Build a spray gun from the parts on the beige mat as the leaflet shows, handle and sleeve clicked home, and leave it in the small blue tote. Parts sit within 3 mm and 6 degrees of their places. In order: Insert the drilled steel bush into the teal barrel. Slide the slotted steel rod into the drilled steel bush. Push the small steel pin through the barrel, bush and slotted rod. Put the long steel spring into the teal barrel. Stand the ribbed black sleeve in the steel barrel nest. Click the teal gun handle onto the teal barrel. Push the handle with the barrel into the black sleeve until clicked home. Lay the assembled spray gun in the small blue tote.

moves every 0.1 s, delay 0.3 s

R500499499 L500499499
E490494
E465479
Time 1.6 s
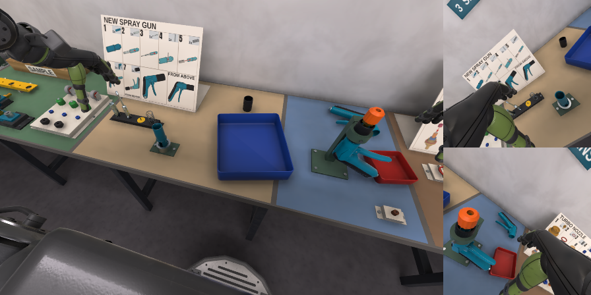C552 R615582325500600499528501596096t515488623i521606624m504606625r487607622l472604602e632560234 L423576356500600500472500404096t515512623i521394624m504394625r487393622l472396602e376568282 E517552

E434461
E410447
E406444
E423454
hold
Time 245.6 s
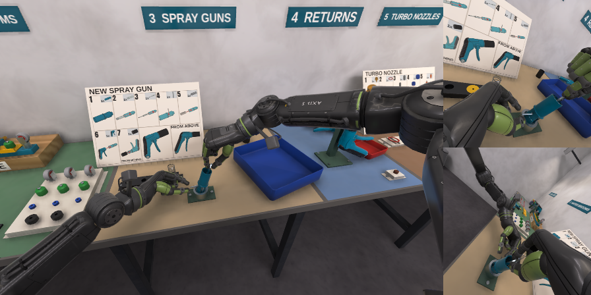C536 R494594356470595502406471482000t516537624i517554625m507545563r490543556l478541551e583533314 L473616354588544519521499402004t515467625i516438626m506456574r490460566l478461560e396604258 E489535

L500501495
L501500497501500500500
hold
hold
hold
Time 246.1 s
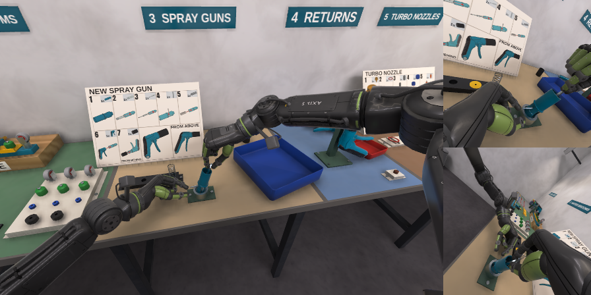C536 R494594356470595502406471482000t516537624i517554625m507545563r490543556l478541551e583533314 L473617352588544519521500402004t515467625i516438626m506456574r490460566l478461560e395605256 E489535

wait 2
L501498499
L502498499
L503498499
L503499500
L502499500
hold
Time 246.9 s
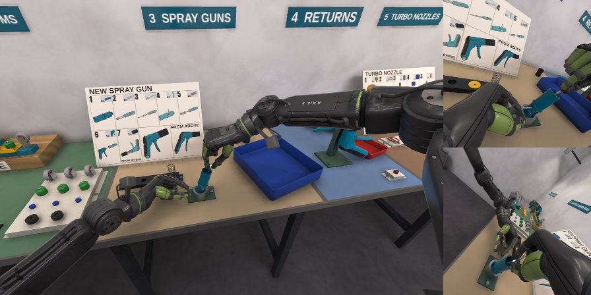C536 R494594356470595502406471482000t516537624i517554625m507545563r490543556l478541551e583533314 L474616352588544519521500402004t515467625i516438626m506456574r490460566l478461560e396606256 E489535

L502498499
Rt502508497i501492497
L502498499
L502498499
L502498499
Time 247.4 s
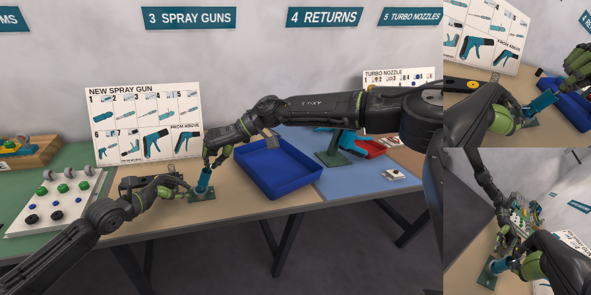C536 R494594356470595502406471482000t516537624i517554625m507545563r490543556l478541551e583533314 L475616352588544519521500402004t515467625i516438626m506456574r490460566l478461560e396606257 E489535

hold
L502499499
Li499501500
hold
Li500502500
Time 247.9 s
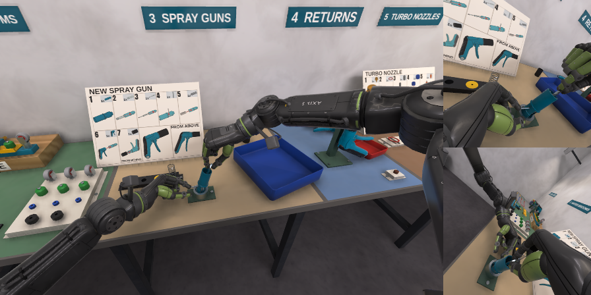C536 R494594356470595502406471482000t516537624i516554625m507545563r490543556l478541551e583533314 L475616352588544519521500402004t515467625i516438626m506456574r490460566l478461560e397607257 E489535

Li500502499
hold
Rt500508498
hold
L501498499
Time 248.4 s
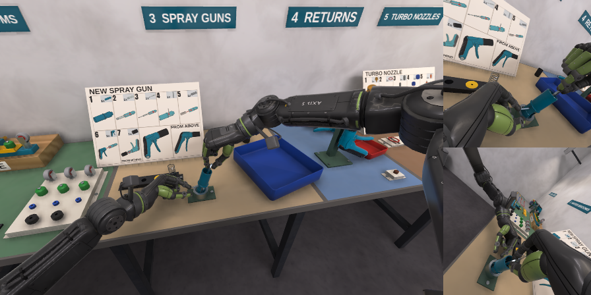C536 R494594356470595502406471482000t516537624i516554625m507545563r490543556l478541551e583533314 L476616352588544519521500402004t515467625i515439625m506456574r490460566l478461560e397607257 E489535

hold
hold
L501498499
L500497499
L500496499
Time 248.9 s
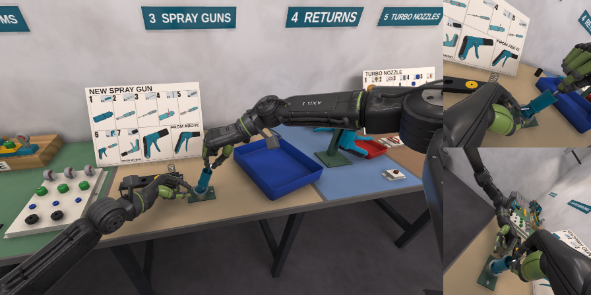C536 R494594356470595502406471482000t516537624i516554625m507545563r490543556l478541551e583533314 L476616352588544519521500402003t515467625i516440625m506456574r490460566l478461560e397607257 E489535

L501497499
L500497499i500498501
L500497499
L500497499
L501497499i500499500
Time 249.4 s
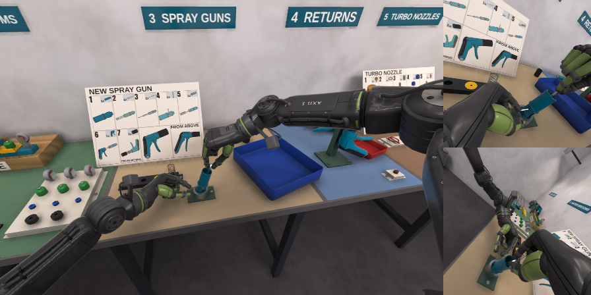C536 R494594356470595502406471482000t516537624i516554625m507545563r490543556l478541551e583533314 L476615352588544519521500402003t515467625i516440625m506456574r490460566l478461560e396606257 E489535

L501497499
hold
L500498499
hold
hold
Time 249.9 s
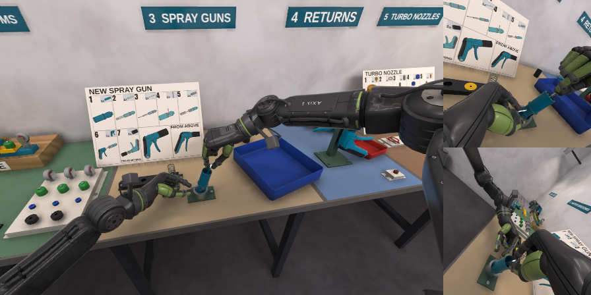C536 R494594356470595502406471482000t516537624i516554625m507545563r490543556l478541551e583533314 L476614352588544519521500402004t515467625i516438626m506456574r490460566l478461560e396606257 E489535

hold
L499498499
L497497498
L493495497500500501500
L490493496500499502500
L489490495502497508500
L489486495503495514500
L489483494504493517500
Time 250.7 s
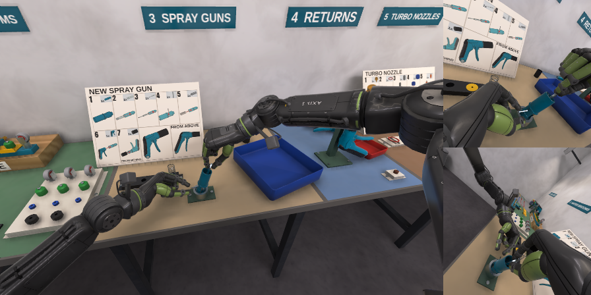C536 R494594356470595502406471482000t516537624i516554625m507545563r490543556l478541551e583533314 L474613351587545519521500402004t515467625i516438626m506456574r490460566l478461560e394605256 E489535

L489482494504492519500
L489482494504492520500
L490482494504492519500
L491484494504493518500e499488511
L492486494504494517500
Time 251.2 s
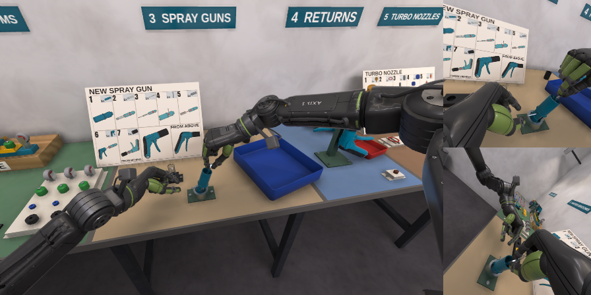C536 R494594356470595502406471482000t516537624i516554625m507545563r490543556l478541551e583533314 L467606349569565531530513405004t515467625i516438626m506456574r490460566l478461560e393602258 E489535

L494489495503495513500
L497493496501497508500
L499496498
L500498499500500501500
hold
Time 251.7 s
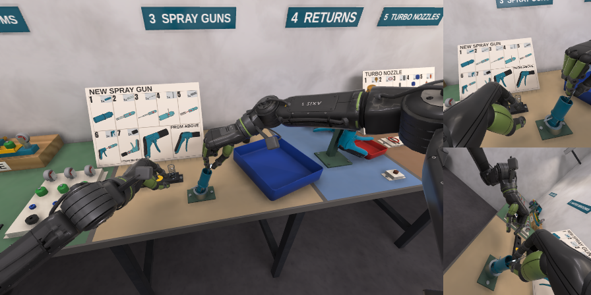C536 R494595356470595502406471482000t516537624i516554625m507545563r490543556l478541551e583533314 L462600347544580542534528410004t515467625i516438626m506456574r490460566l478461560e393598262 E489535

hold
hold
Lt500505501i499493502
Lt499518502i498478502
Lt500534501i499464500
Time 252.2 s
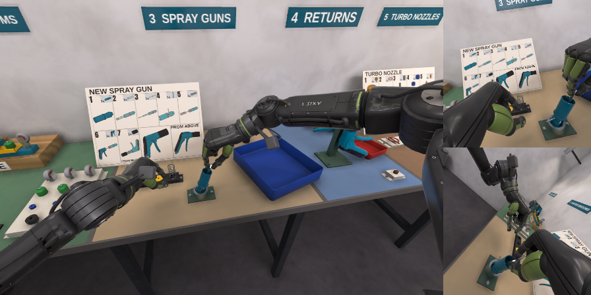C536 R494595356470595502406471482000t516537624i516554625m507545563r490543556l478541551e583533314 L461600347542581542534529411004t515467625i516438626m506456574r490460566l478461560e393597263 E489535

Lt500538498i500464496
Lt501528496i501477495
hold
hold
hold
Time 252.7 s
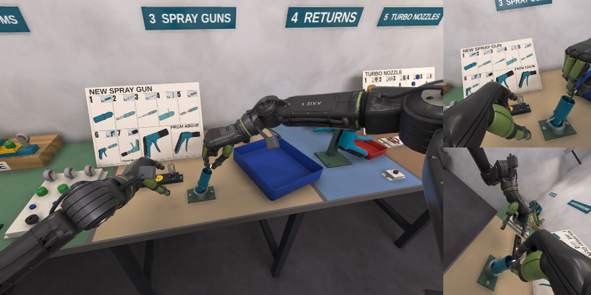C536 R494595356470595502406471482000t516537624i516554625m507545563r490543556l478541551e583533314 L461600347542580542534529411060t515503626i515400625m506456574r490460566l478461560e393597263 E489535

Lt500495501i500505501
L501500500501499501500t500489501i500511501
L502501500501499503500t500486501i500512501
L503502500501499504500t500488497i500508499
L503502501501499504500t500490491i500509490
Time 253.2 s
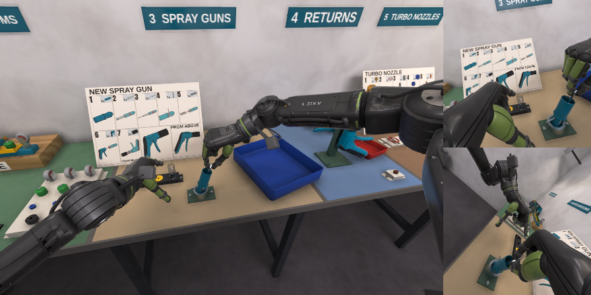C536 R494595356470595502406471482000t516537624i516554625m507545563r490543556l478541551e583533314 L461600347542580542534529411065t515509624i515400626m506456574r490460566l478461560e393597263 E489535

L503503501501498504500t500487483i500510484
L503503501501498504500i501510484
L503502501501498504500t501489491i501509491
L502502501501498504500t501489497i501510497
L503502501501499504500t501490498i501510499
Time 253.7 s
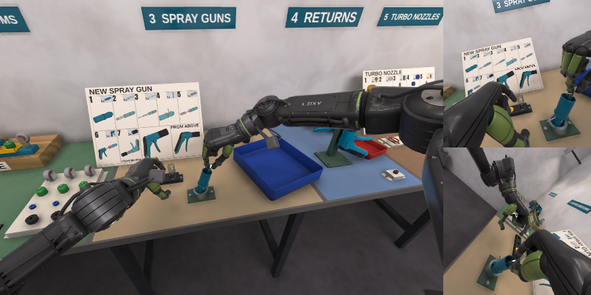C536 R494595356470595502406471482000t516537624i516554625m507545563r490543556l478541551e583533314 L463602348535582545534533412034t516487612i515420613m506456574r490460566l478461560e396599265 E489535

L503503501501499504500t501491499i502512499
L503503501501498505500i501505500
L503503501501498505500t501496500i501505500
L503502501501498504500t500499500i500501500
L502503501501498504500t499504500i500504499m500500498r500500499l500500499
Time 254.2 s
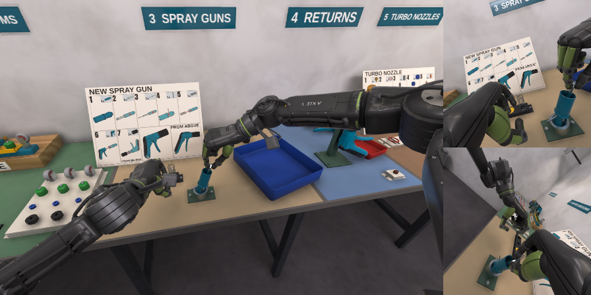C536 R494595356470595502406471482000t516537624i516554625m507545563r490543556l478541551e583533314 L464604349527584547534537414011t517472606i518435608m506456574r490460566l478461560e399600268 E489535

L503503501501498504500t500501500i500502500m500501500r500500501l501500500
L503502501501499504500i500501500m500500501r500501500
L503502501501499504500t500497499i500501499m500500499r500500498l500499499
L502503501501498504500t500499500i500501500m500499500r499500500l500499500
L503503501501498504500t500498499i500502499m500500499r500500499l500500499
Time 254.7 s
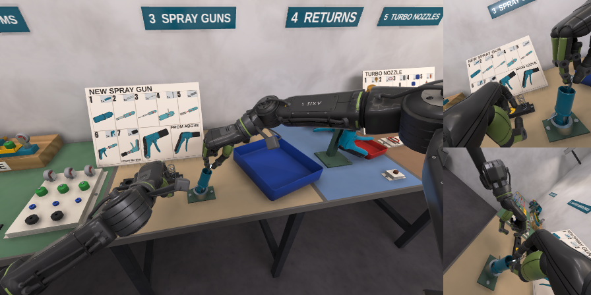C536 R494595356470595502406471482000t516537624i516554625m507545563r490543556l478541551e583533314 L465606350519585549534541415009t517472606i518439608m506457573r490460566l479461559e402600270 E489535

L503503501501498504500t500498501i500499501m500500501r500500501l500501501
L503503501501498504500t500498500i500501500
L503503501501499504500t500499500i500499500
L503502501501499504500t500499500m500500501
L502502501501498504500i500499500
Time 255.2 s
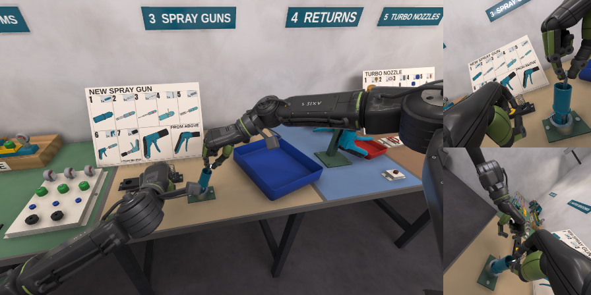C536 R494595356470595502406471482000t516537624i516554625m507545563r490543556l478541551e583533314 L466608351511585551533545417005t517469606i518439608m506457573r490460565l478461559e405601272 E489535

L502502501501498504500
L503503501501498504500
L503503501501498504500
L503503501501499504500
L503503501501499505500
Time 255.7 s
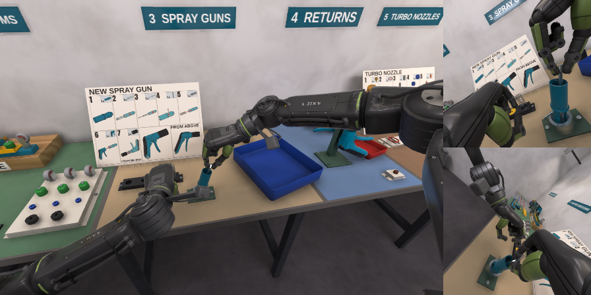C536 R494595356470595502406471482000t516537624i516554625m507545563r490543556l478541551e583533314 L467610352503585552532549419005t517467606i518438607m506457574r490460566l478461560e409602274 E489535

L502502501501498504500
L503503501501498503500
L504504500501499503500e505498505
L504504500500499503500e504498505
L505504501
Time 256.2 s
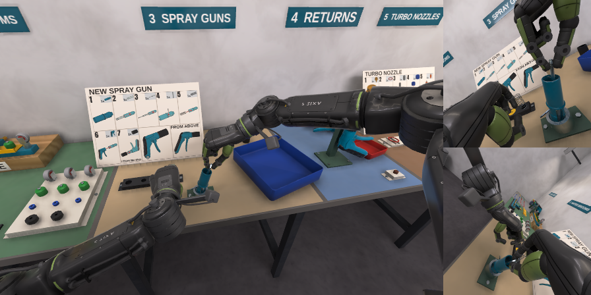C536 R494595356470595502406471482000t516537624i516554625m507545563r490543556l478541551e583533314 L468612354495584554530553421005t517467606i518438608m506457574r490460566l478461560e412603276 E489535

L506505501500500501500
L506506501
L506506500
L506506500
L506505500
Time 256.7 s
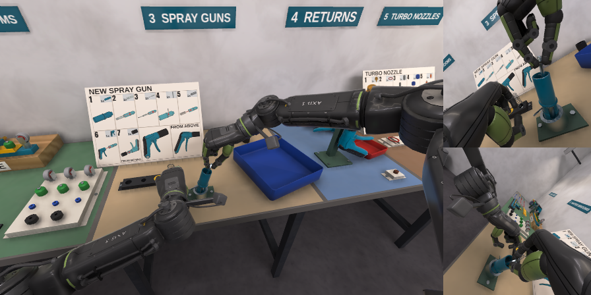C536 R494594356470595502406471482000t516537624i516554625m507545563r490543556l478541551e583533314 L471615355491584554529554421005t517467606i518438608m506457574r490460566l478461560e415603278 E489535

L505503500
L503502500
hold
hold
hold
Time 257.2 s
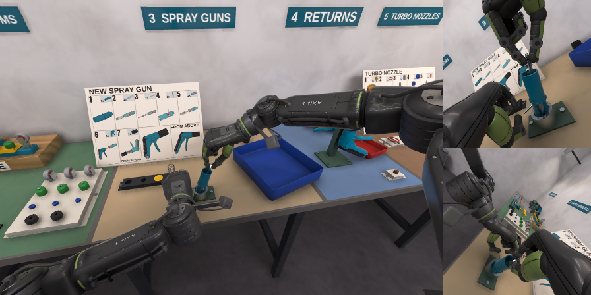C536 R494594356470595502406471482000t516537624i516554625m507545563r490543556l478541551e583533314 L474618355491584554529554421005t517467606i518438608m506457574r490460566l478461560e418604278 E489535

hold
hold
L499498499
hold
hold
Rt500509497
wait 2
L500500499501499499500
L500501498501498498500
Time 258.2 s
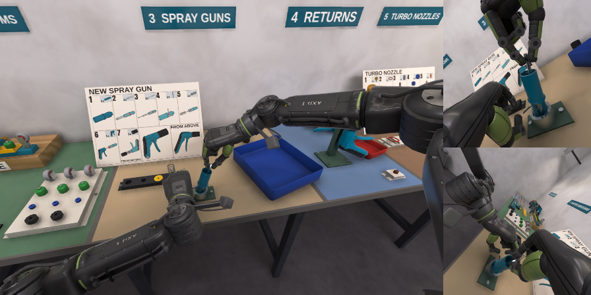C536 R494594356470595502406471482000t515538624i516555625m507545563r490543556l478541551e583533314 L474618355491584554529554421005t517467606i518438608m506457574r490460566l478461560e418604278 E489535

L501502497501496497500
L502502497501495497500
L504502498501496497500
L505500500
L506499501
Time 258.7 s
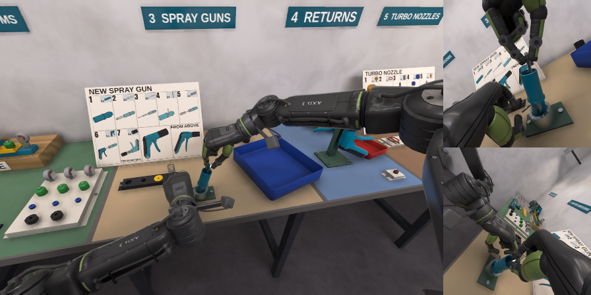C536 R494594356470595502406471482000t515538624i516555625m507545563r490543556l478541551e583533314 L475619355491583555535554423005t517467606i518438608m506457574r490460566l478461560e420606278 E489535

L505498502
L503498501
L502498500
hold
hold
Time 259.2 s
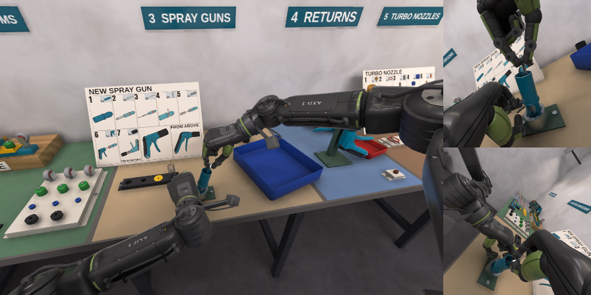C536 R494594356470595502406471482000t515538624i516555625m507545563r490543556l478541551e583533314 L477619356492583555537554424005t517467606i518438608m506457574r490460566l478461560e423607279 E489535

hold
L500499500
hold
hold
L500499499
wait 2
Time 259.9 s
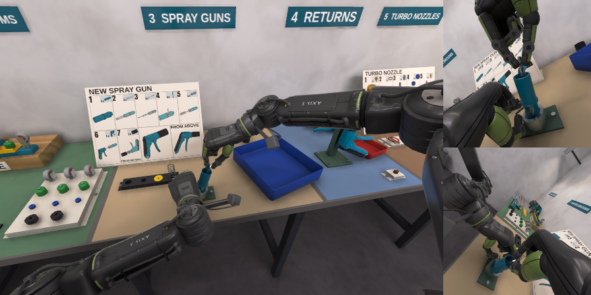C536 R494594356470595502406471482000t515538624i516555625m507545563r490543556l478541551e583533314 L478619356492583555537554424005t517467606i518438608m506457574r490460566l478461560e423607279 E489535

Lt500495500i500505500
hold
Li500505500
Li500505500
Li500505500
Lt500499500i501505500
Lt500498500
Lt500496500i500501500
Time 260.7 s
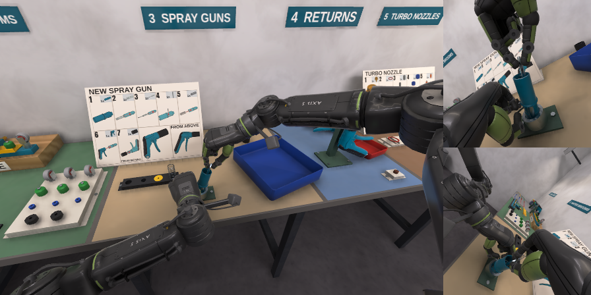C536 R494594356470595502406471482000t515538624i516555625m507545563r490543556l478541551e583533314 L478619356492583555537554424000t517462606i519445608m506457574r490460566l478461560e423607279 E489535

Lt500499499i500502499
Lt501498497i501504497m500500498r500500498l501499498
Li501505497m500500497r500500497
Lt501496498m500500497l501500497
Lt500496499m500500497r500500497l500500498
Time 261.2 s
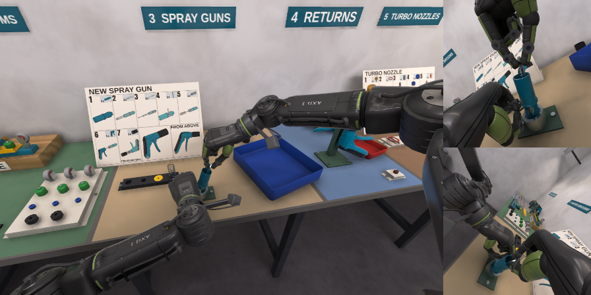C536 R494594356470595502406471482000t515538624i516555625m507545563r490543556l478541551e583533314 L478619356492583555537554424000t517461607i519447608m506457574r490460566l478461560e423607279 E489535

Lm500500497r500500497l500500498
Li501505497m500500497r500500497l501500498
Lt501496498m500500497r500500497l501499498
L500499499500499501500
L500498499500498501500m500500497r500499497l500500498
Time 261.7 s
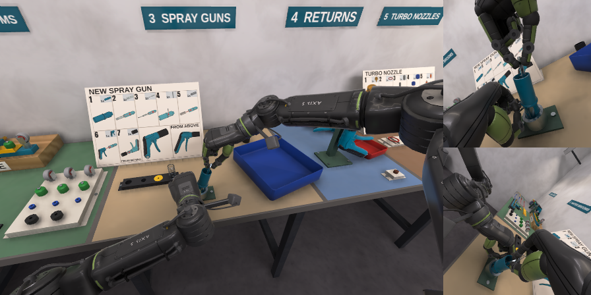C536 R494594356470595502406471482000t515538624i516555625m507545563r490543556l478541551e583533314 L478619356492583555537554424000t518461606i519448608m506457569r490460561l479461556e423607279 E489535

L500497499499498502500
L500496499498498503500m500500497l500499498
L500496499498498504500
L500496499498499505500t500496498m500499498r499499499
L500496499498500506500
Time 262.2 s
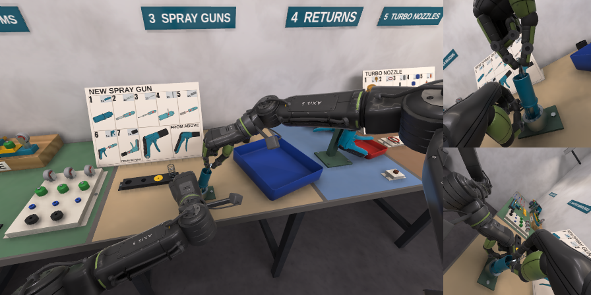C536 R494594356470595502406471482000t515538624i516555625m507545563r490543556l478541551e583533314 L478619356488583554537554425000t518461606i519448608m506457565r490459557l479460553e425606280 E489535

L500495500498501505500
L500496500499501504500m500499500r500498499l500499499e499493505
hold
L499498499500500501500
hold
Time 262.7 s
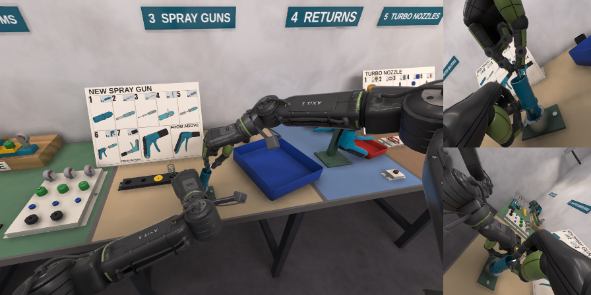C536 R494594356470595502406471482000t515538624i516555625m507545563r490543556l478541551e583533314 L478617356481584551533554423000t518461606i519448608m506456563r490458556l478459552e427604283 E489535

hold
hold
hold
L500499500
hold
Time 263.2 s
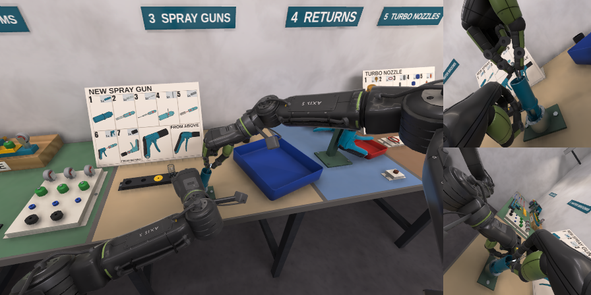C536 R494594356470595502406471482000t515538624i516555625m507545563r490543556l478541551e583533314 L478617356479584550532555422000t518461606i519448608m506455563r490457556l478458551e427603283 E489535

L501500500
hold
hold
hold
hold
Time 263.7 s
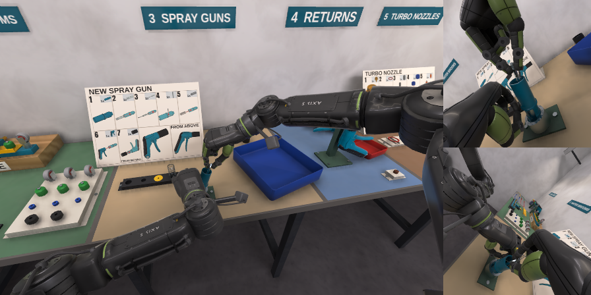C536 R494594356470595502406471482000t515538624i516555625m507545563r490543556l478541551e583533314 L478617356479584551532555422000t517461606i519448608m506455563r490457556l478458551e427603283 E489535

L500499500
Rt502509497
L501499500
hold
L500499500
hold
